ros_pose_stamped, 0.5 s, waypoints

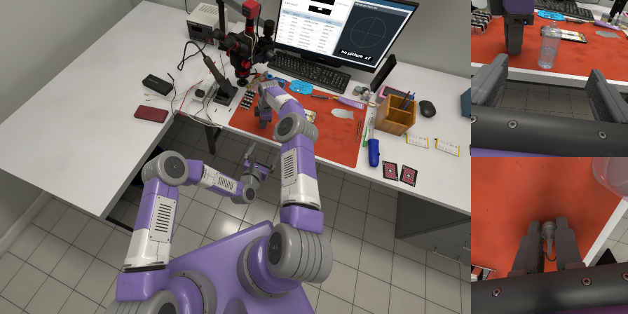R 594 -390 15, 2 -1 -100, -96 29 -2, 18. L 413 -310 94, 66 -73 -17, -74 -67 0, 94. Camera 30 -24 886, 45 -18 -88, -37 -93 0
right_pose: {position: {x: 0.5940, y: -0.3897, z: 0.0149}, orientation: {x: -0.596, y: 0.803, z: -0.009, w: 0.008}}
right_gripper: {position: 0.0184}
left_pose: {position: {x: 0.4126, y: -0.3103, z: 0.0943}, orientation: {x: 0.700, y: -0.311, z: 0.587, w: 0.263}}
left_gripper: {position: 0.0940}

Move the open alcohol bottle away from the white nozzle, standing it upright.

right_pose: {position: {x: 0.5938, y: -0.3894, z: 0.0144}, orientation: {x: -0.601, y: 0.799, z: -0.009, w: 0.008}}
right_gripper: {position: 0.0464}
left_pose: {position: {x: 0.4129, y: -0.3101, z: 0.0936}, orientation: {x: 0.698, y: -0.314, z: 0.588, w: 0.262}}
